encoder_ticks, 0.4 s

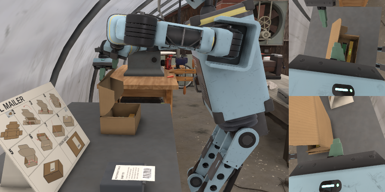R joints 102 34 -89 70 122 -65 -61, 589 -117 221, 0 65 -76, 100 -1 -1, 0. L joints 115 32 -91 105 94 -53 -22, 492 -4 308, 22 -58 -79, -96 2 -29, 0. Torso joints 478. Base. Camera 255 1182 446, 8 -97 -24, -100 -8 0
3208,2430,1035,2847,3436,1308,1349,0,3353,2410,1010,3245,3117,1444,1800,0,478,0,0,2048

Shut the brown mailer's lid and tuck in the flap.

3226,2367,1011,2867,3420,1361,1423,0,3312,2445,941,3411,2754,1511,2006,0,477,0,0,2048
